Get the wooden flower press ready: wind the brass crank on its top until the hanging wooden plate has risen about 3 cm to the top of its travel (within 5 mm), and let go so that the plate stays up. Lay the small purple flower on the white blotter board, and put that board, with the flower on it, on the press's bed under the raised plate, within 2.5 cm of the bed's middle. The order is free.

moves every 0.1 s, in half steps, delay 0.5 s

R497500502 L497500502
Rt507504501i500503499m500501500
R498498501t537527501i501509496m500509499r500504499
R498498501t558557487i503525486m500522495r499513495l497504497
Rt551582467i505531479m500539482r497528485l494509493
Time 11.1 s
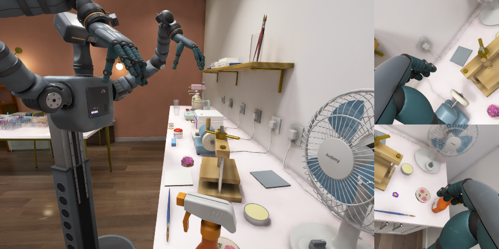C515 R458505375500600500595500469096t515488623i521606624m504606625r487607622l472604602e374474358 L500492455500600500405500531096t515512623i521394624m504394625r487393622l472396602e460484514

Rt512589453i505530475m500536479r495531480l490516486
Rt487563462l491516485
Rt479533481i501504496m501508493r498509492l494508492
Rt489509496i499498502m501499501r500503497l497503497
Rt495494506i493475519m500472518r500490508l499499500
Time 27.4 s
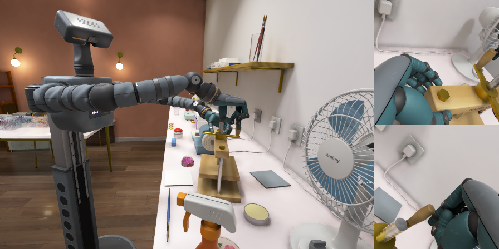C515 R545542402538593494590465524000t521544580i517548625m506544574r490540566l478538560e442517379 L536558437488547412401500513039t515481624i521427625m504427625r488427621l472431609e466535526

R495498503
hold
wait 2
R499500514501500497500
R504500530e508496525
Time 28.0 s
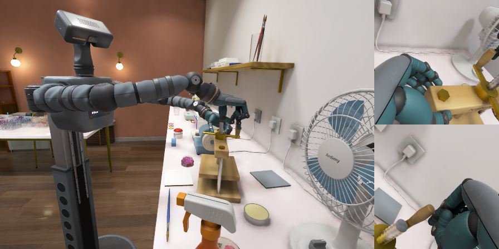C515 R545542402538592494590465524000t521544580i517548625m506544574r490540566l478538560e442517379 L536558437488547412401500513039t515481624i521427625m504427625r488427621l472431609e466535526

R504500546e513492539
R502498559498500501500
R493498562499500505500
R480498561498500508500
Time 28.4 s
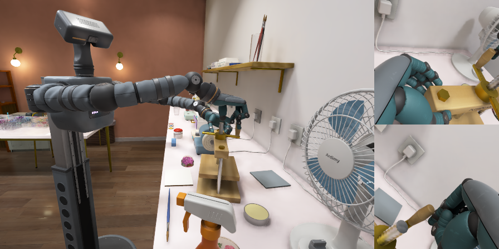C515 R545542402538592494590464524000t521544580i517548625m506544574r490540566l478538560e442517380 L536558437488547412401500514039t515481624i521427625m504427625r488427621l472431609e466535526

R467500554496502514500
R456500547496502516500
R449498535495502519500
R443498522496504521500i500499500
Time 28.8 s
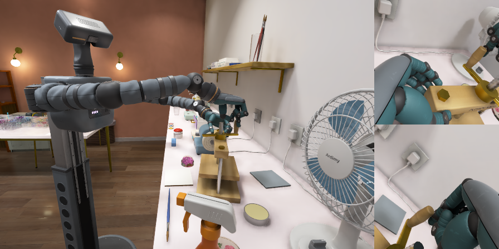C515 R547542411538592494590464524000t521544580i517548625m506544574r490540566l478538560e444516386 L536558437488547412401500513039t515481624i521427626m504427625r488427621l472431609e466535526

R439498511496504521500
R438498497496502521500e492482482
R441498483497502518500i500498499
R446498472497502515500
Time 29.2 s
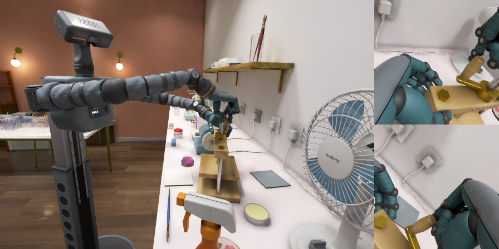C515 R540542424527596491594475524000t521544580i517549625m506544574r490540566l478538560e445512391 L536558437488547412401500514039t515481624i521427626m504427625r488427621l472431609e466535526

R452500459498502513500
R461498449499502510500i500497499
R473498442i501496499
R485500439500500500500
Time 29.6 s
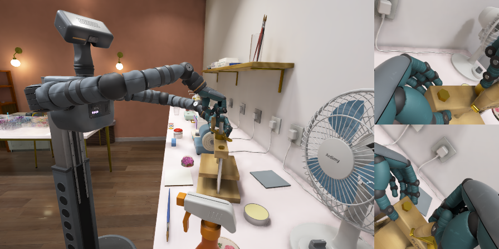C515 R528542426513598488597489522000t521544580i517550625m506544574r490540566l478538560e444509388 L536558437488547412401500514039t515481624i521427626m504427625r488427621l472431609e466535526

R498500438500498496500i500498499
R508500439501498490500i500497499
R523500445502498487500
R533500450503498485500i500497499e495512487
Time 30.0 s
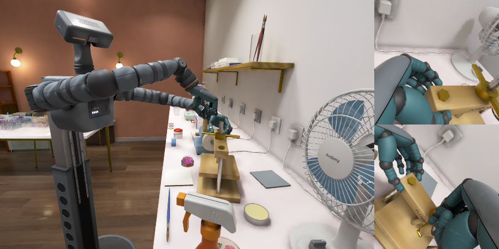C515 R518542418504599486598499520000t521544580i517550625m506544574r490540566l478538560e440508378 L536558437488547412401500514039t515481624i521427626m504427625r488427621l472431609e466535526

R543500463505498481500i500501500e500512496 Lt500479495m501507498
R549500473504498479500
R553500487504498479500i499503501
R554500501504498479500i499501501
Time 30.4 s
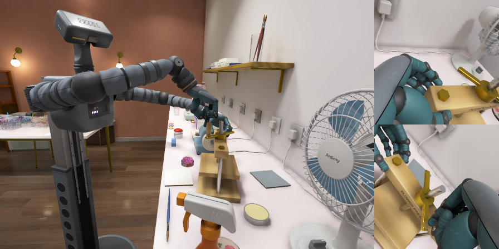C515 R518542403509599487597494522000t521544580i518546624m506544574r490540566l478538560e435511368 L536558437488547412401500514039t515481624i521427626m504427625r488427621l472431609e466535526

R553502515505498481500
R549502527503496482500i499502501
R541500538501498486500
R533500548501500490500i499503501
